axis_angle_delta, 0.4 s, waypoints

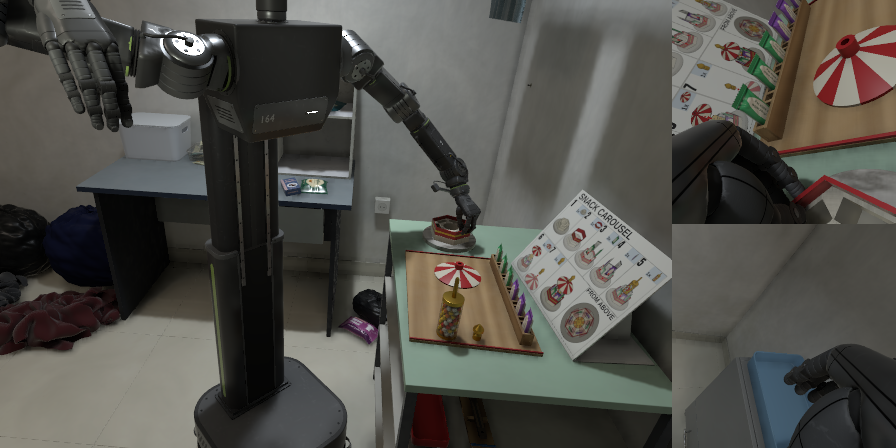R 369 -431 601, 0 0 -100, 100 0 0, 81, tips 13 -10 103, 18 89 104, 3 90 105, -11 90 102, -24 88 86. L 236 609 65, 2 0 -100, -98 18 -2, 1, tips 12 -33 105, 20 -46 105, 4 -46 105, -8 -36 47, -18 -35 42. Base. Camera 905 -564 720, -66 60 -45, 65 76 5

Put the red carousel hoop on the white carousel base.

right position: 0.0 0.0 0.0
left position: 0.0 0.0 0.0; gripper: 1.8; thumb: 0.0 0.9 0.0; index: 0.0 -0.7 0.0; middle: 0.0 -0.8 0.0; ring: 0.0 0.2 0.3; little: 0.0 0.2 0.3
base: 0.0 0.0 0.0
